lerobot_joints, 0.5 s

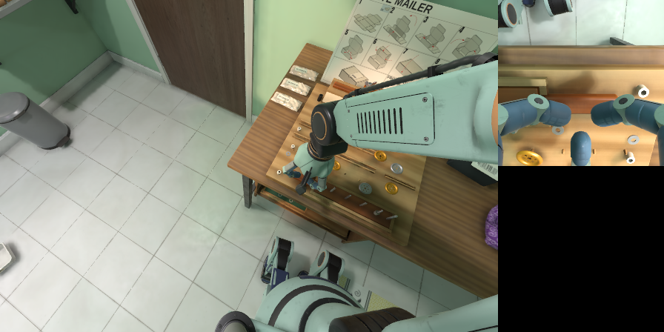R joints -25 4 131 -8 35 -17, 286 139 74, -1 -1 -100, 67 74 -1, 21, tips 0 -18 133, 16 9 133, -16 9 133. Torso joints 169. Base. Camera 37 227 615, 39 12 -91, 29 -96 0
{"j1.pos": -25.0, "j2.pos": 4.0, "j3.pos": 131.4, "j4.pos": -8.3, "j5.pos": 35.5, "j6.pos": -16.6, "grip.pos": 15, "thumb_x.pos": 0.0, "thumb_y.pos": -18.3, "thumb_z.pos": 133.0, "index_x.pos": 15.8, "index_y.pos": 9.1, "index_z.pos": 132.8, "middle_x.pos": -16.0, "middle_y.pos": 9.1, "middle_z.pos": 132.7, "t1.pos": 168.8, "forward.pos": 0.0, "left.pos": 0.0, "turn_left.pos": 0.0}

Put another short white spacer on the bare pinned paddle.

{"j1.pos": -29.2, "j2.pos": 7.0, "j3.pos": 128.7, "j4.pos": -9.4, "j5.pos": 35.6, "j6.pos": -11.7, "grip.pos": 15, "thumb_x.pos": 0.0, "thumb_y.pos": -18.4, "thumb_z.pos": 133.1, "index_x.pos": 16.1, "index_y.pos": 9.2, "index_z.pos": 133.0, "middle_x.pos": -15.5, "middle_y.pos": 8.7, "middle_z.pos": 132.6, "t1.pos": 168.7, "forward.pos": 0.0, "left.pos": 0.1, "turn_left.pos": 0.0}
